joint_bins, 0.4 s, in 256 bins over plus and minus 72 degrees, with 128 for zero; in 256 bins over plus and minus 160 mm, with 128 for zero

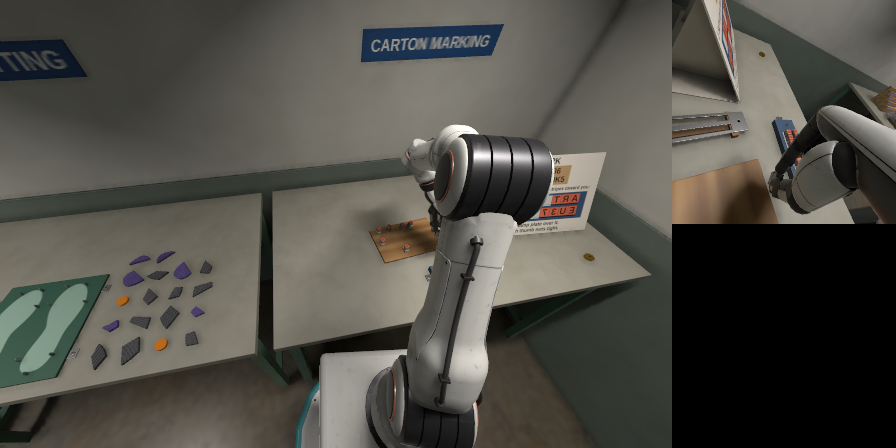R joints 12 25 98 -62 89 101, 547 -237 105, 1 -1 -100, -55 -84 0, 0, tips 21 50 176, 23 79 178, 9 62 91, -14 58 81, -31 59 73. Torso joints 463. Base. Camera 21 152 729, 67 -3 -74, -5 -100 0

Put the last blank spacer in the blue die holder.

143 133 121 134 151 142 1 128 128 128 128 128 128 128 129 128 127 130 127 128 129 127 128 128 128 128
